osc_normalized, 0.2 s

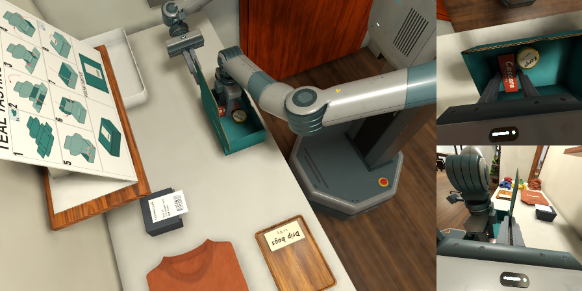R 662 -219 992, -2 94 -34, 100 2 1, 6. L 594 -183 824, 14 0 -99, 0 100 0, 49. Base. Camera 805 488 1887, -11 -45 -89, -93 36 -7

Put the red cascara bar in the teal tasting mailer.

[0.000, 0.000, 0.000, 0.000, 0.000, 0.000, 1.00, 0.000, 0.000, 0.000, 0.000, 0.000, 0.000, 0.15, 0.000, 0.000, 0.000]
